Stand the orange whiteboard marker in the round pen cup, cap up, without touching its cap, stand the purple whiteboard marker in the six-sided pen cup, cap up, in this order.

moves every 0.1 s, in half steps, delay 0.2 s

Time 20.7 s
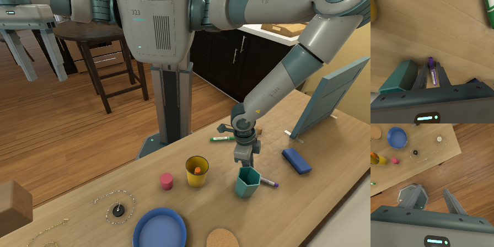C542 R403561367499599486400499501075e329506416 L561652347527595486547500588027e583513362

hold
hold
hold
hold
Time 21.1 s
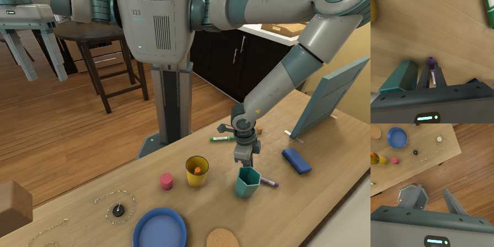C542 R403561367499599486400499501075e329506416 L561652346527595486547500588014e583513362

L499484502500498504500
L499468504501494509500
L498446506503490520500
L495428509506484530500
L490412509507478543500
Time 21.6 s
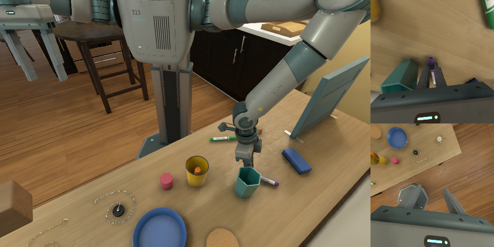C542 R403561367499599486400500501075e329506416 L561649347523596487545501589014e586509365

L485400505508472552500e581422606
L481392499508470557500e597442623
L479388494509468561500e614482638
L475388488509468561500
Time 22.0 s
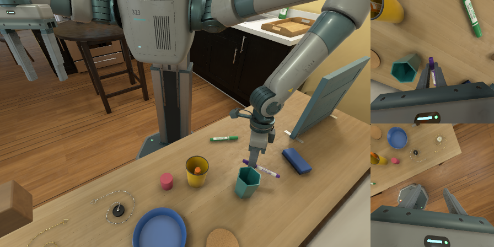C542 R403561367499599486400500501075e329506416 L559634348500600493532507595014e599497381

R499498502 L472388485508468563500
L467388479508470563500
L464388471510470564500
L459392461510470564500e564608574
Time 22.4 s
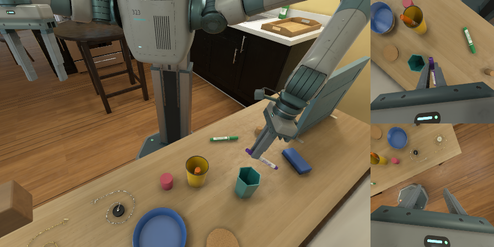C542 R403561367499599486400500501075e329506416 L556617345468595494511510599014e619503405

L455400449510470564500e543602544
L456422440509472559500e524584516
L460446437508474552500
L469474445508480541500
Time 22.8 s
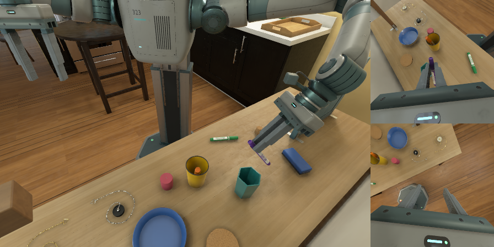C542 R403561367499599486400499501075e329506416 L549602337440579491492506600014e628519414

L476494457505484532500
L484500475501490520500
L492500488
L497498497499496504500
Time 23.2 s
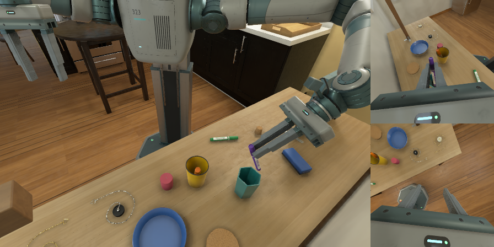C542 R403561367499599486400499501075e329506416 L545599329426567487483500598014e627524411

hold
hold
hold
hold
hold
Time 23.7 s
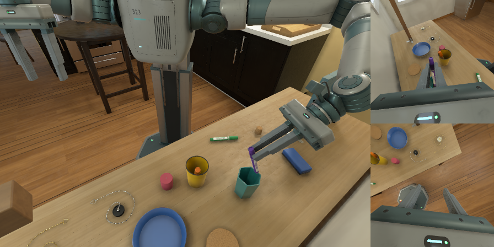C542 R403561367499599486400499501075e329506416 L545599328426565486481500598014e627525411

L498496506
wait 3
L498518506
L498540506
L498570506501500498500
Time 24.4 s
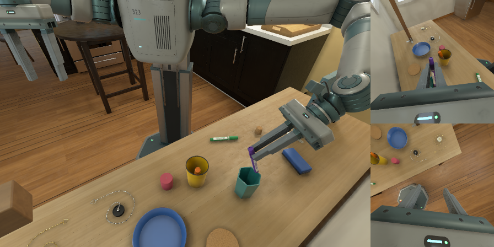C542 R403561367499599486400499501075e329506416 L545599329426565486481500598014e627525411

L499592504
L499600502
L499600504
L501584503
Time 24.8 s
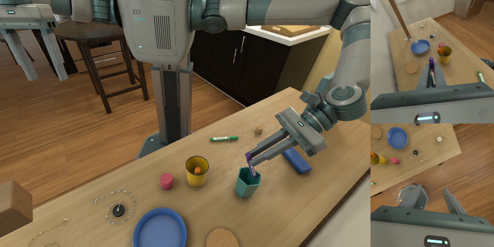C542 R403561367499599486400499501075e329506416 L545610329426566486481499598014e625526406

L500568504
L500548504
L499530502
L499514502
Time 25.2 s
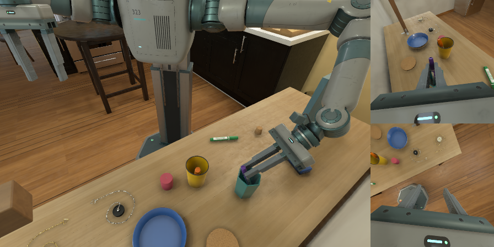C542 R403561367499599486400499501075e329506416 L545624329426566486481499598014e623530401

L499506504
hold
hold
hold
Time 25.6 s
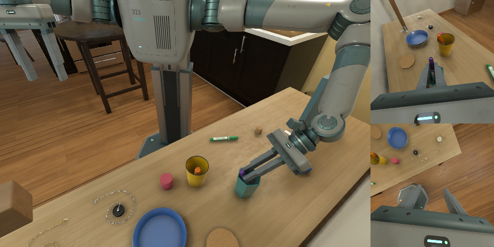C542 R403561367499599486400499501075e329506416 L545627329426566486481499598014e623531401

L499496502498500499510
L499496502498500499505
hold
L499498502500500500500
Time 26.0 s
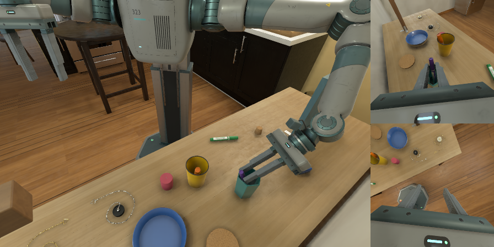C542 R403561367499599486400499501075e329506416 L545627329426566486481500598021e623531401

hold
L503494503
L509488505
L519478507
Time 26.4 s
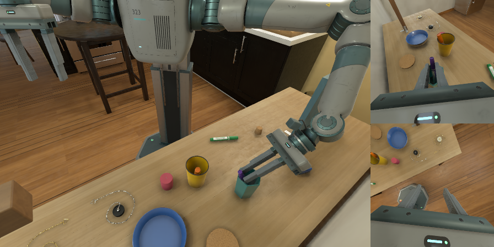C542 R403561367499599486400499501075e329506416 L545627329426566486481500598019e623531401

L525472507
L531468510
L535464509
L537462510
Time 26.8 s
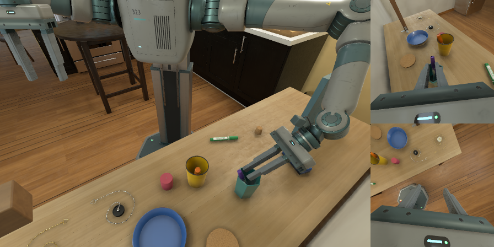C542 R403561367499599486400499501075e329506416 L549624330426566486481500598019e625531405

L539458511500500500540
L533440508500500500540
L527422508500500500540
L515414506500500500540
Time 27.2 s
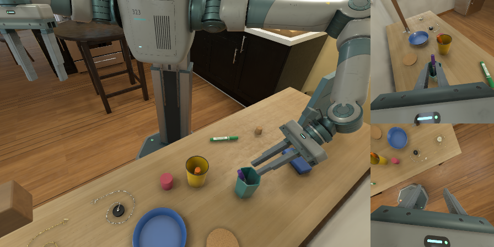C542 R403561367499599486400499501075e329506416 L555617331426566486481500598052e628533412

L507422505500500500540
L502446505500500500538
hold
hold
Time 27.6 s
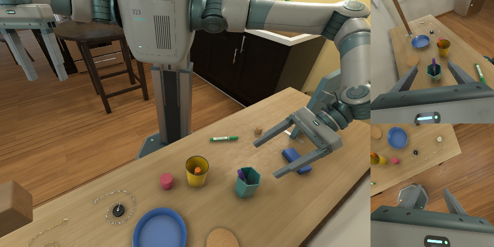C542 R403561367499599486400499501075e329506416 L557606331426566485480500598127e631537419

L499494504
hold
hold
hold
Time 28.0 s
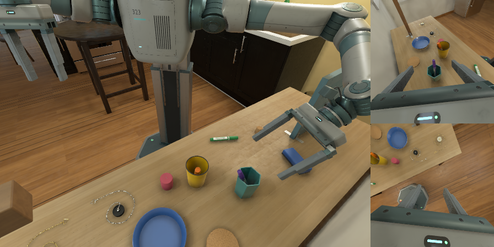C542 R403561367499599486400499501075e329506416 L557604331426566485480500598128e631538420

hold
hold
hold
hold
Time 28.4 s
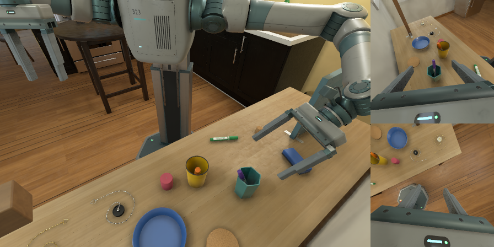C542 R403561367499599486400499501075e329506416 L557604331426566485480500598128e631538420

hold
hold
hold
hold
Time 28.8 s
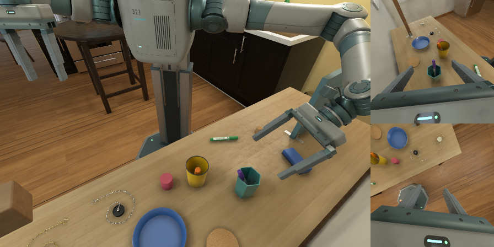C542 R403561367499599486400499501075e329506416 L557604331426566485480500598128e631538420

done
